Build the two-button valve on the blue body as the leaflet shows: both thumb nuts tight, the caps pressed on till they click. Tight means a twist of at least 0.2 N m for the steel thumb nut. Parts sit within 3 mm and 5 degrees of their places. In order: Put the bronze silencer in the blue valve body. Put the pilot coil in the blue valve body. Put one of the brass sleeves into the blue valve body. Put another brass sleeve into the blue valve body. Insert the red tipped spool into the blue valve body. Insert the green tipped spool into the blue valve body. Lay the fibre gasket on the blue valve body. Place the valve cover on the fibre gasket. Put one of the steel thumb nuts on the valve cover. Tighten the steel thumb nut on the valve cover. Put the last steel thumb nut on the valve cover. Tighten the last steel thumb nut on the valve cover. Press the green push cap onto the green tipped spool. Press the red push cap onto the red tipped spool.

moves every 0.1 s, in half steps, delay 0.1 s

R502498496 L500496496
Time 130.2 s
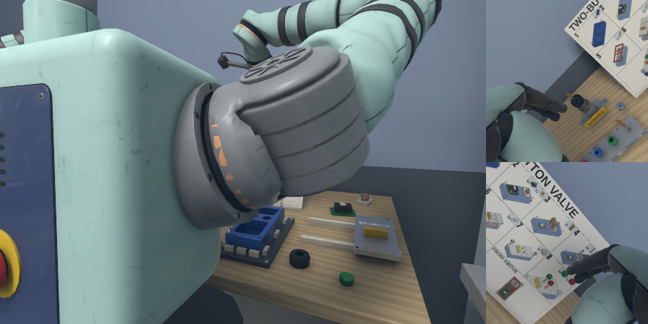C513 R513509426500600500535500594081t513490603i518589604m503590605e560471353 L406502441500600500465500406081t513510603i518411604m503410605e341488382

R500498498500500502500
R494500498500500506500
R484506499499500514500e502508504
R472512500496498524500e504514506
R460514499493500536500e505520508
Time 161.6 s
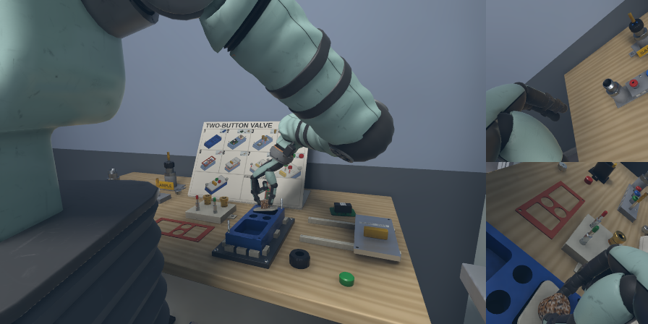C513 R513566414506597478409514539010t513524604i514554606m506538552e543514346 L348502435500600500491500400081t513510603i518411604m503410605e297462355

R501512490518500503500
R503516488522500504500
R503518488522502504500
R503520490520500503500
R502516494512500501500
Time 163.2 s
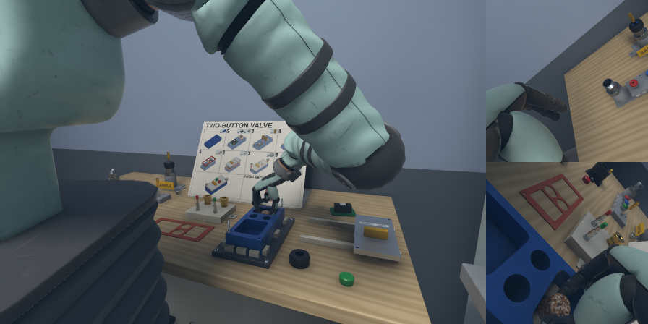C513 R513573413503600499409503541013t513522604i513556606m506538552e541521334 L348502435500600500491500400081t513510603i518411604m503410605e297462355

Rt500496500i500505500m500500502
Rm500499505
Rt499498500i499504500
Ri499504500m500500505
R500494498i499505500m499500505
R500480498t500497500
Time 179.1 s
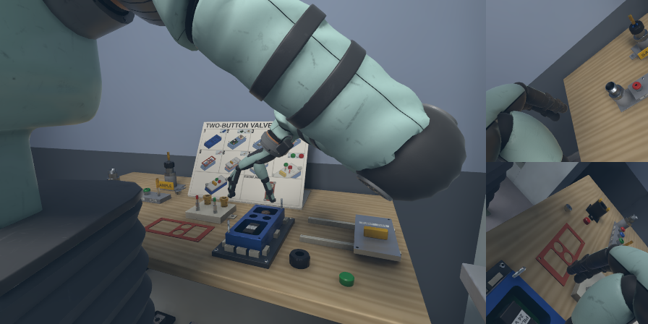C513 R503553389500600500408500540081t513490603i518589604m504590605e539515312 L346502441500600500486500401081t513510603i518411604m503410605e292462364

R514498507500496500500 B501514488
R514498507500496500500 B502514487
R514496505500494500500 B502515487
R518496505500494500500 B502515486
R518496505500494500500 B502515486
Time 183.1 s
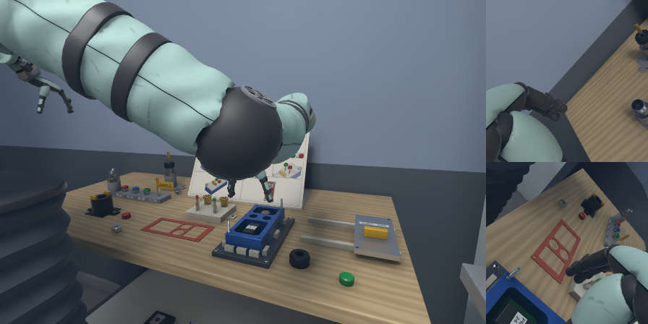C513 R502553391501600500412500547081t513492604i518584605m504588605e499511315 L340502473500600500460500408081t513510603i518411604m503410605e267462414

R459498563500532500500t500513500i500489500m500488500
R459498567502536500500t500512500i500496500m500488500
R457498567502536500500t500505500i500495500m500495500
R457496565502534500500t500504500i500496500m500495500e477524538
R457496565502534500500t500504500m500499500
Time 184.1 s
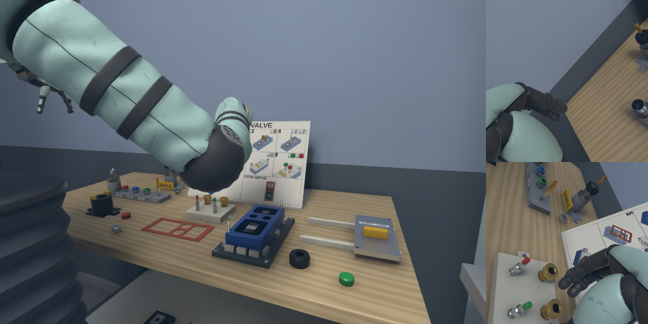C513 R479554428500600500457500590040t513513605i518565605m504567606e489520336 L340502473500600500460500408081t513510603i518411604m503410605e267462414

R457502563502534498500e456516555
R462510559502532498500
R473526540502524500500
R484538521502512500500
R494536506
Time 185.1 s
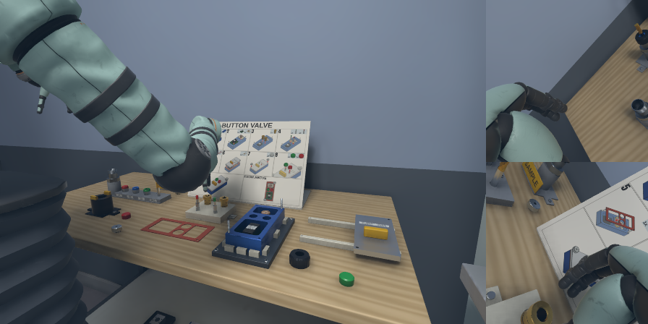C513 R468563446500600500488500599042t513512605i518566605m504567606e476525350 L340502473500600500460500408081t513510603i518411604m503410605e267462413

R502510500t500502500i500498500m500499500
R502524502t500508499i500495499m500497499
R500530502502500502500t500503500i500498500m500499500
R500528500t500499500i500501500m500499500
R502522498t500497500
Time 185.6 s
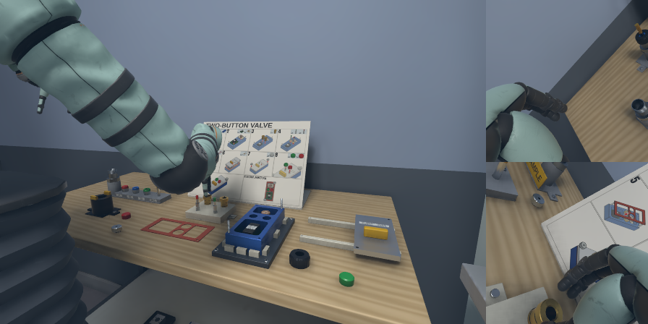C513 R468569447499600500488500599036t513516604i518563605m504565605e475526351 L340502473500600500460500408081t513510603i518411604m503410605e267462413

R500516498i500501500
hold
hold
hold
Rt500505500i500495500m500495500
hold
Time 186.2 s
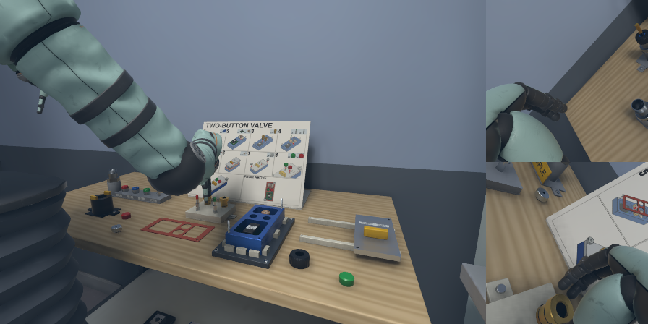C513 R468572447499600500488500599038t513514604i518565605m504565605e474526351 L340502473500600500460500408081t513510603i518411604m503410605e267462413

Rt500505500i500495500m500495500
Rt500504500i500495500m500495500
Rt500504500i500495500m500495500
Rt500504500i500495500m500495500
Rt500499500i500495500m500495500
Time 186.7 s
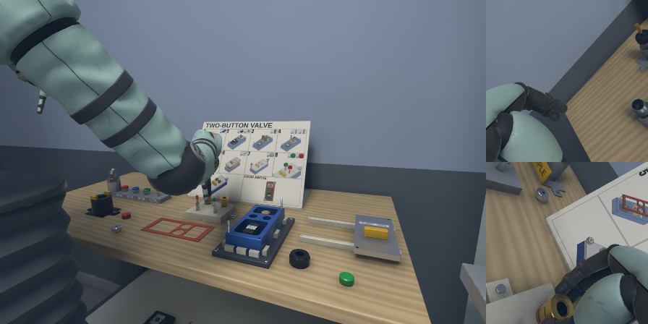C513 R468572447499600500488500599024t513520604i518556605m504557605e474526351 L340502473500600500460500408081t513510603i518411604m503410605e267462413

Rt500501500i500499500m500499500
Rt500507499i500498499m500499499
Rt501514497i500495498m500498498
Rt501516496i500493498m500496498
Rt501514496m500495498
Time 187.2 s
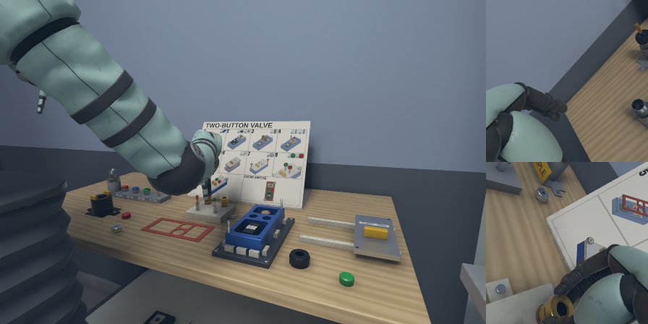C513 R468572447500600500488500599021t513521604i518554605m504556605e474526351 L340502473500600500460500408081t513510603i518411604m503410605e267462413

R502488498i499491497m500494498
R502472498t500508498i499494499m500495499
R500456498
R500444496500502500500t500509498
R504428494500506500500t500511498i499494498
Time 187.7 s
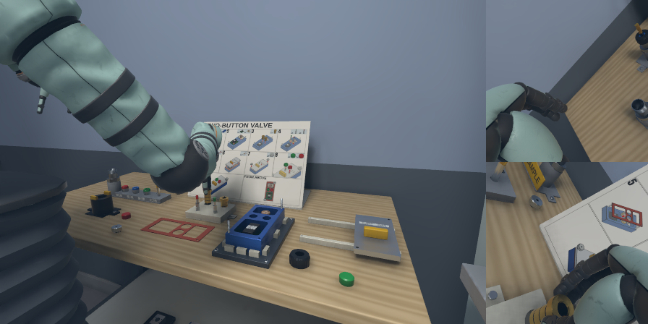C513 R468566447500600500488500599021t513522604i518554606m503556606e475526351 L340502473500600500460500408081t513510603i518411604m503410605e267462413

R507410490500508500500t500512497i499493497m501494498
R522416473500512500500t501514496i499492497
R544440447500520500500
R559466428500524500500i500493498
R566486420498526502500e521510431
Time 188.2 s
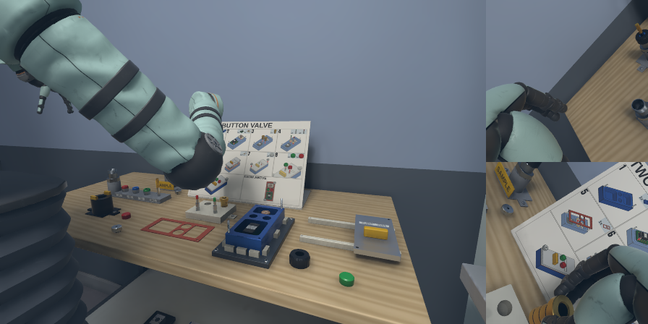C513 R475547439500600501501499600020t513522604i517553605m504555606e481523347 L340502474500600500460500408081t513510603i518411604m503410605e267462413

R570496419498526502500
R570500417498526500500
R568500417500526500500
R568500419500526500500
R563506424498524500500
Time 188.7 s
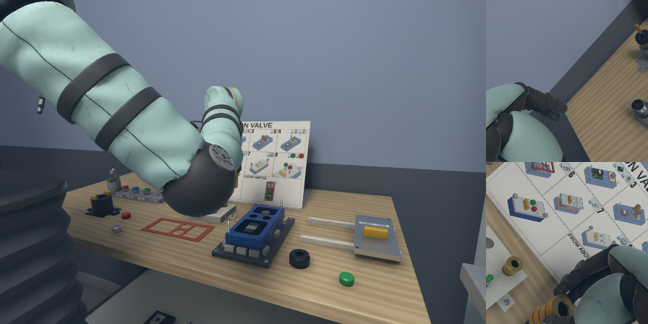C513 R494546417499600501526499597020t513522604i518553605m504556606e487524326 L340502473500600500460500408081t513510603i518411604m503410605e267462413

R557522432498522500500
R542536451498516498500
R520548475e477518478
R505548492e476520492
R498536498e486512497
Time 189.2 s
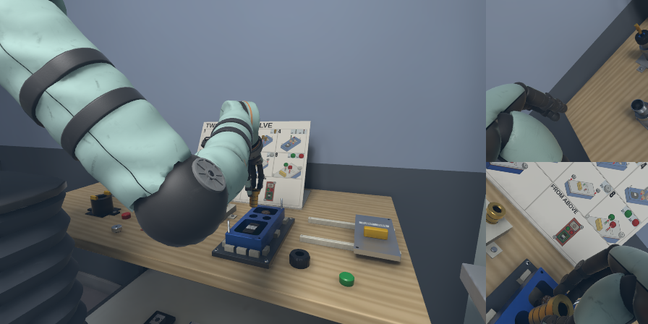C513 R505556404500600500539500592020t513522604i518553605m504556606e485526312 L340502473500600500460500408081t513510603i518411604m503410605e267463414

R498520498
R500506498
hold
hold
hold
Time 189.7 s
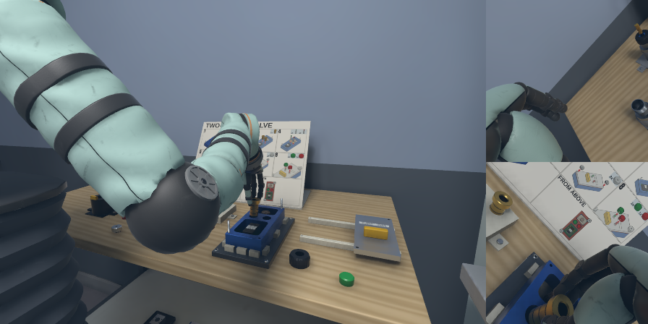C513 R505560404500600500539500592020t513522604i518553605m504556606e483527311 L340502473500600500460500408081t513510603i518411604m503410605e267462414

R498496500500500498500
R496496502500500496500
R494496502500500494500
R494496502498500494500
R496500500498500496500
R498504500t501513497m500493497
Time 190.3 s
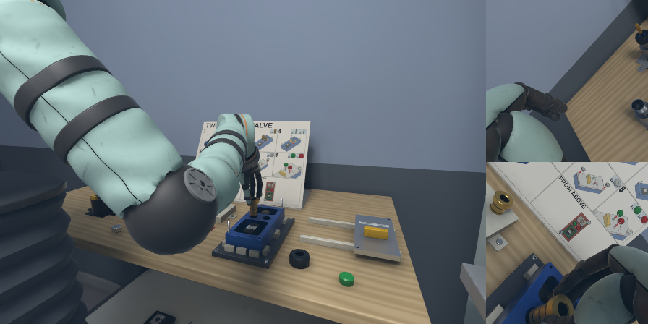C513 R504560405504600499539499592020t513522604i518553605m504556606e483528312 L340502473500600500460500408081t513510603i518411604m503410605e267462414

R498508500500500498500
R498512498
R500520498
R500528498
R500530498t500512496m501492497
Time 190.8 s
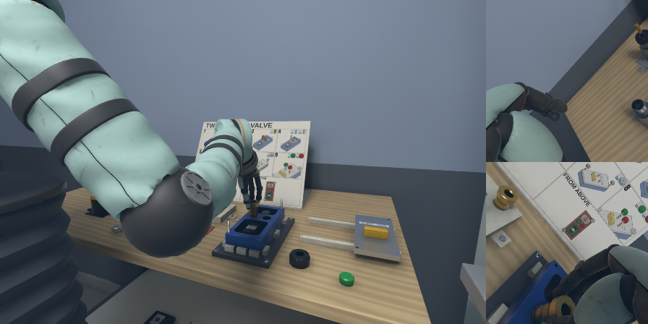C513 R504564405505600499539499592017t514523604i518550604m503555605e481529312 L340502473500600500460500408081t513510603i518411604m503410605e267462414

R500520498t499508498i500495499m501492498
R500510498
Rm500493498
Ri499497499
hold
Rt498507498i500498499m500495498
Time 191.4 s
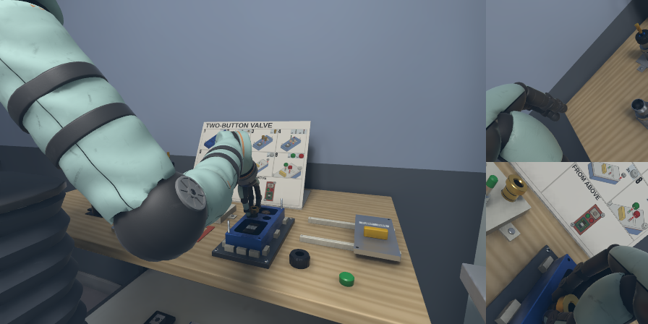C513 R503569406505600499539499592012t514526604i517547604m503553605e480530312 L340502473500600500460500408081t513510603i518411604m503410605e267463414

Rt499502500i500499500m500498500
Rt500499500i501500500m500501500
Rt500499500i500501500m500501500
R502500496t500498500i500502500m500502500
Rt500497500i500503500m500502500
Rt499493500i500508500m500506499
Rt498486501i500513501m500509500
Rt498485501
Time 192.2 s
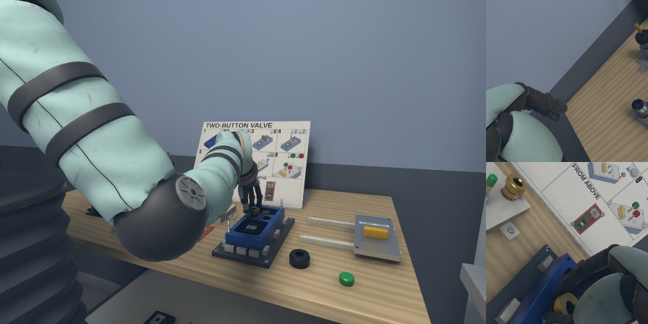C513 R504569406505600499539499592022t515522604i518554604m503558605e480530312 L340502473500600500460500408081t513510603i518411604m503410605e267463414

Rt498486500i500507500
Rt499498500i500506501
Rt500503500
R500494498
R500478498t500503500
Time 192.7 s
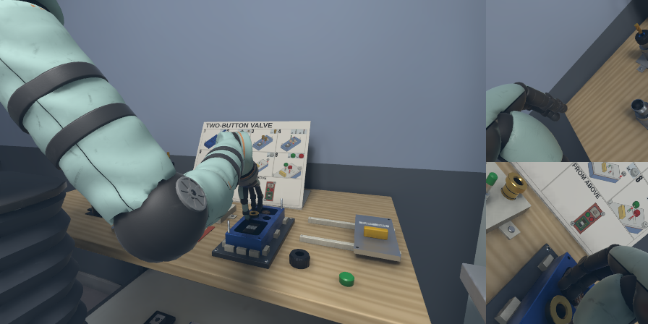C513 R504569405505600499539499592040t513512604i518565606m503564605e480530312 L340502473500600500460500408081t513510603i518411604m503410605e267463414

R498462500i500499500
R496446504
R489438513
R473448542500500502500
R457464571500500504500
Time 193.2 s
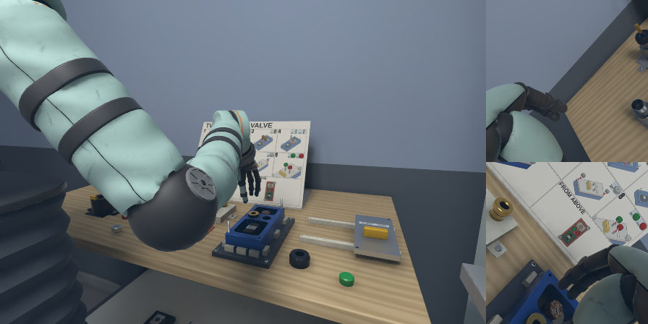C513 R502557408505600499539499592038t513514604i518565606m503564605e483528314 L340502473500600500460500408081t513510603i518411604m503410605e267463414

R448480587500500504500
R445490592502500504500
R444496590502500504500
R446504582502500504500
R462522561
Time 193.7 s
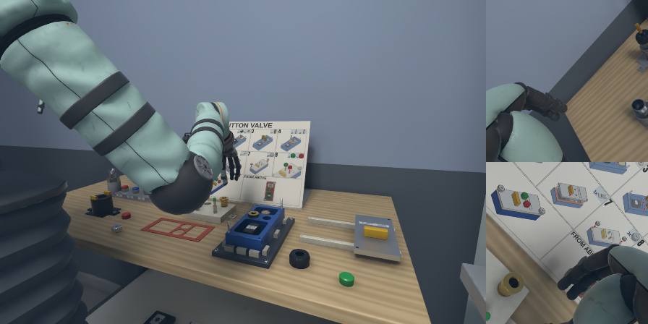C513 R487554433501600499539500592038t513514604i518565606m503564605e478529338 L340502474500600500460500408081t513510603i518411604m503410605e267462414

R478538535502500502500
R489540513
R498530502
R502514496
hold
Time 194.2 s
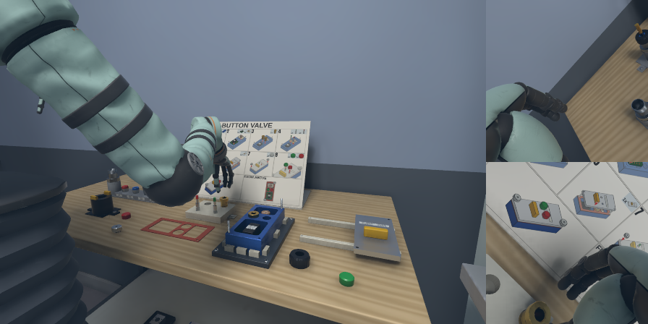C513 R482563441500600499539501592038t513514604i518565606m503564605e473529346 L340502473500600500460500408081t513510603i518411604m503410605e267462413

hold
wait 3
R502498496
hold
hold
hold
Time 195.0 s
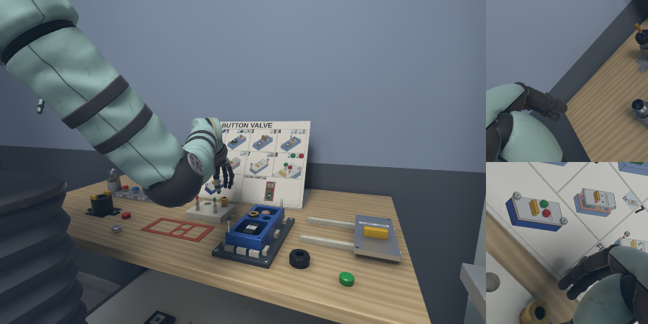C513 R483564440500600500539500592038t513514604i518565606m503564605e474529345 L340502473500600500460500408081t513510603i518411604m503410605e267462413

R500512500
R500526502
R500528502
R500526502
R500522500
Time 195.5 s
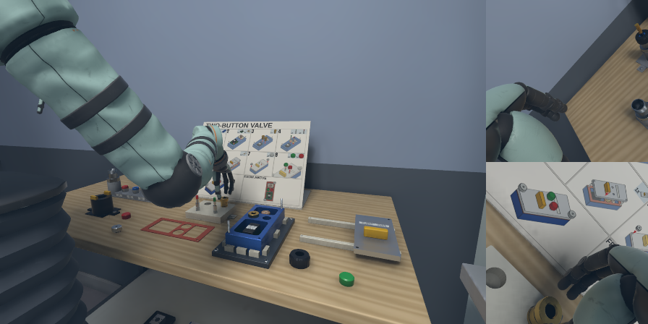C513 R483569441500600500539500592038t513514604i518565606m503564605e473530346 L340502473500600500460500408081t513510603i518411604m503410605e267462413

R500514498
R500506496
hold
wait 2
Rt500505500i500494500m500495500
hold
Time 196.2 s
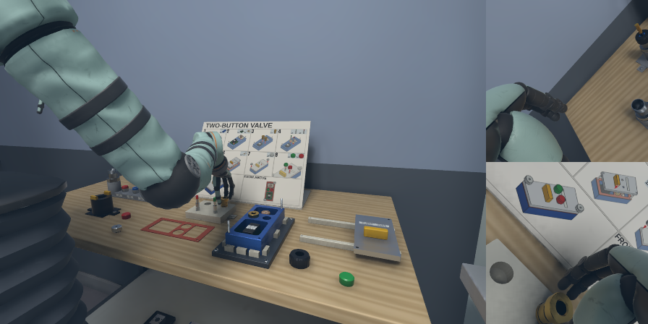C513 R482572441500600500539500592038t513514604i518565606m503564605e472530346 L340502473500600500460500408081t513510603i518411604m503410605e267462413

Ri500494500m500494500
Rt500504500i500493500m500494500
Rt500504500i500493500m500494500
Rt500504500i500493500m500494500
R500498498t500501500i500497499m500499499
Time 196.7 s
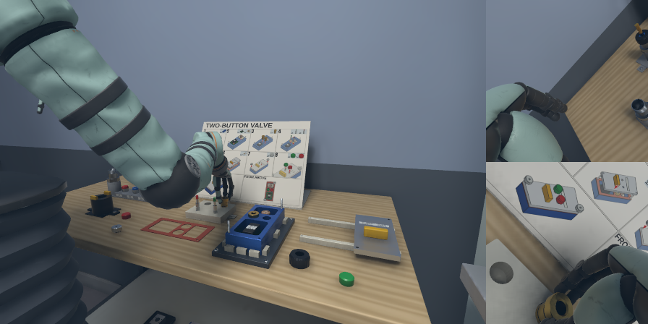C513 R482572441500600500539500592024t513519605i518555606m503556606e472530345 L340502473500600500460500408081t513510603i518411604m503410605e267462413

Rt500506499i499495498m500498499
Rt501512497i499492497m500497498
Rt501516496i499491497m501496498
R500488498t501515496
R500470498i500490497m500495499
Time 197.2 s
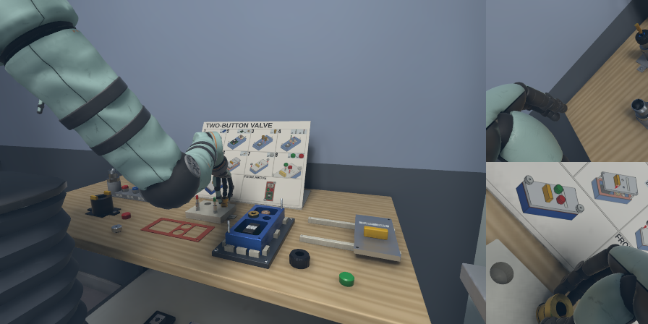C513 R482573441500600500539500592021t513520604i518553606m503554605e472530346 L340502473500600500460500408081t513510603i518411604m503410605e267462413

R502452498
R502436496
R505420492
R509406485
R526416466
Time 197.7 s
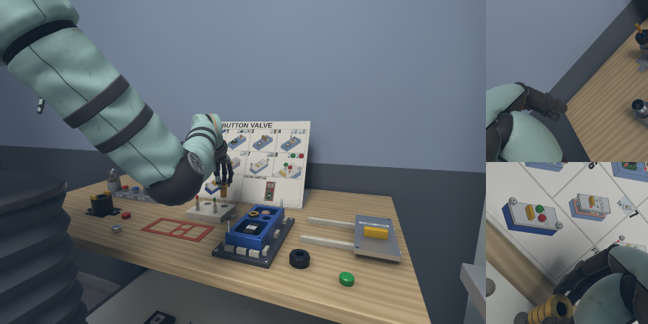C513 R483559441500600500539500592021t513521604i519553606m503554606e474529346 L340502473500600500460500408081t513510603i518411604m503410605e267462413

R549448437
R562476418
R569490409
R569496409
R567498408
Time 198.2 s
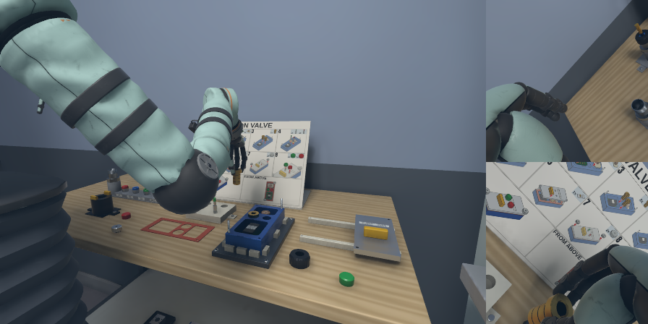C513 R496546424500600500539500592021t513521604i519553606m503554606e482528333 L340502473500600500460500408081t513510603i518411604m503410605e267462413

R564504414500502500500
R557516424
R542534443
R522550469
R507550488
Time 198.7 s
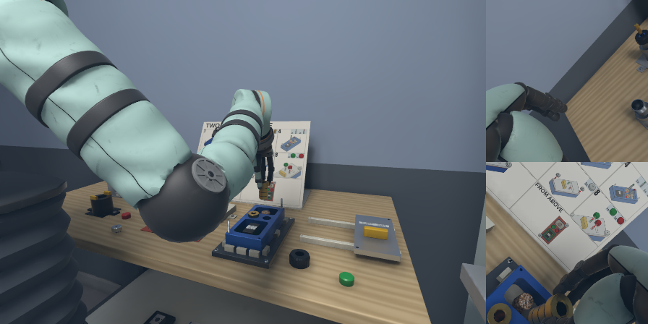C513 R512551403500600501539500592021t513521604i519553606m503554606e485526313 L340502473500600500460500408081t513510603i518411604m503410605e267462414

R500540496
R498522498
R498506498
hold
hold
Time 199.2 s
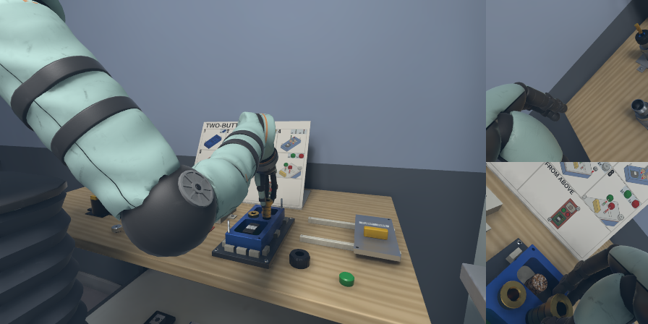C513 R513560402500600500540500592021t513521604i519553606m503554606e482528311 L340502473500600500460500408081t513510603i518411604m503410605e267462414

hold
hold
Rt502514496m501494497
R498496500
hold
hold
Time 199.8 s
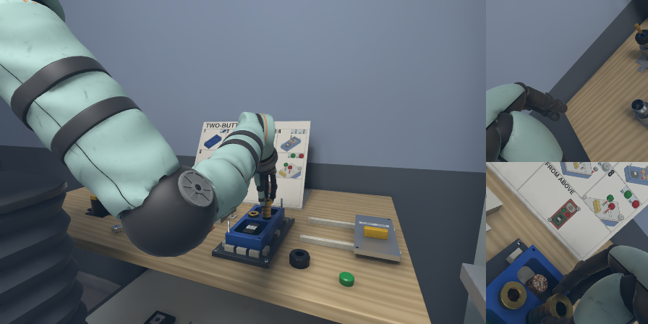C513 R512560402500600500540500592021t513520604i519553605m504554605e482528311 L340502473500600500460500408081t513510603i518411604m503410605e267463414

hold
R500502498
R500508498
R500512498
R500516498
R498520498
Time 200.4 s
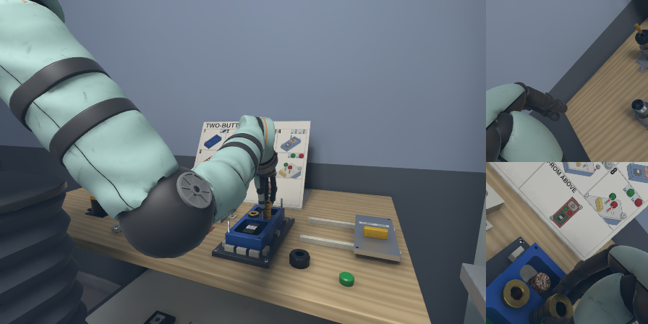C513 R513563402500600500540500592021t513520604i519553605m504554605e482529311 L340502473500600500460500408081t513510603i518411604m503410605e267462414

R498524498
R498522498
R500516498
R500506498
hold
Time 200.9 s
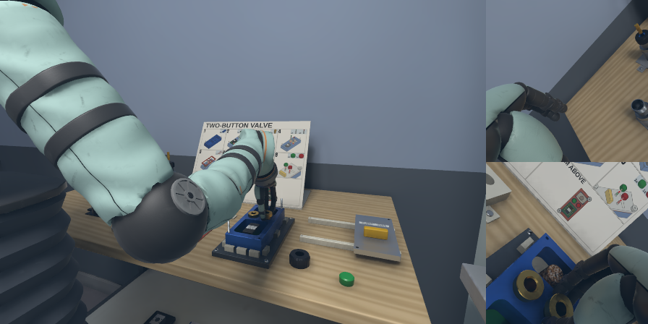C513 R512569402500600500540500592021t513520604i519553605m504554605e480530311 L340502473500600500460500408081t513510603i518411604m503410605e267462414

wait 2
R498500498t501511498i499493498m500496499
Rt500504500i500498500m500499500
Rt500499500i500501500m500501500
Rt500499500i500502500m500501500
R500500498t500499500i500502500m500502500
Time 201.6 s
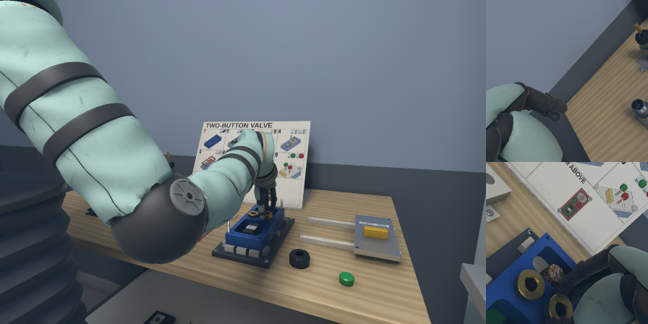C513 R512569402500600500540500592023t513519605i518553606m503555605e480530311 L340502473500600500460500408081t513510603i518411604m503410605e267463414

Rt501498500i500503500m500503500
Rt501495500i500509500m500508500
Rt500494500i500513500m500510500
Rt499497500i499514500m500510500
Rt499500500i499507500m500506500
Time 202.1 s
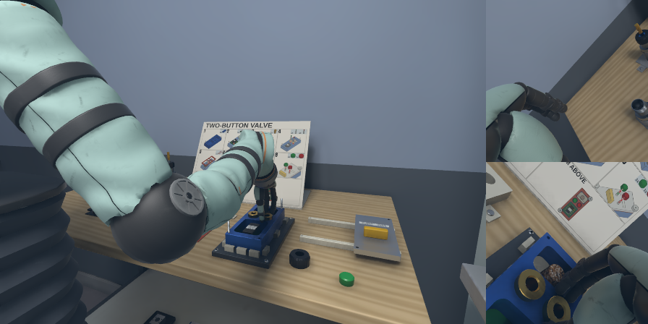C513 R512569402500600500540500592035t513514605i518561605m503562605e480530311 L340502473500600500460500408081t513510603i518411604m503410605e267463414

R500494498i499500500m500501500
R500480498t500501500i500497500m500498500
R498464498
R496450500
R488444505m500499500
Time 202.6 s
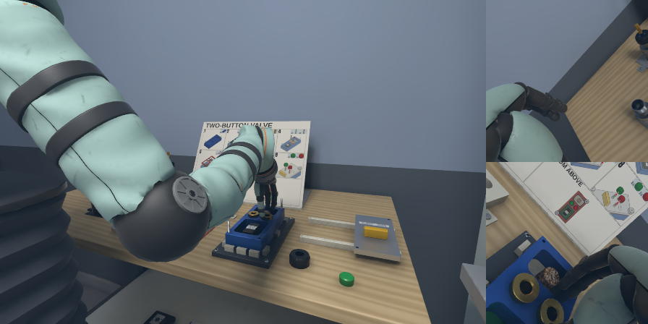C513 R512566402500600500540500592039t513514605i518565605m503566605e481529311 L340502473500600500460500408081t513510603i518411604m503410605e267462414

R462448521
R439456540
R422474549
R414490552
R412496554
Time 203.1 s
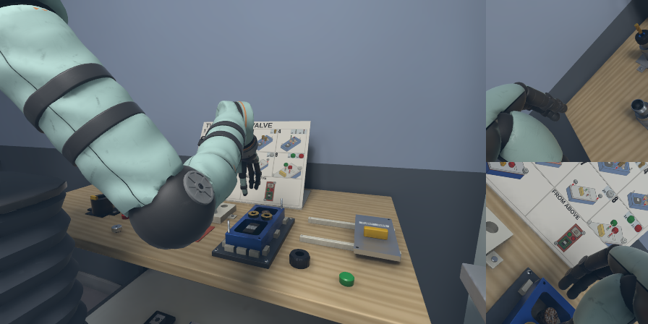C513 R500554410500600500540500592039t513514605i518565605m503565605e481530318 L340502473500600500460500408081t513510603i518411604m503410605e267463414

R412496552
R412496550
R414498550
R420498549500498500500
R429500543
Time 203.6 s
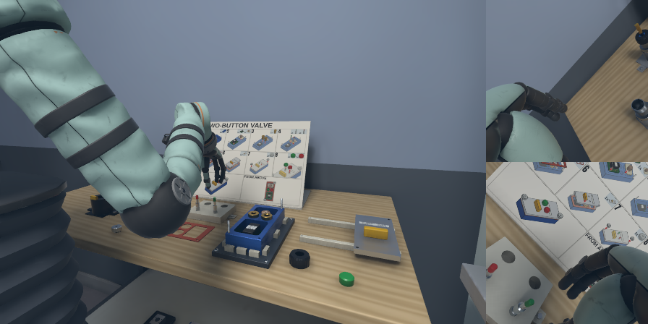C513 R475554425500600500540500592039t513514605i518565605m503565605e470535334 L340502473500600500460500408081t513510603i518411604m503410605e267462414

R450508531
R471516516
R486520505
R494520500
R500512498
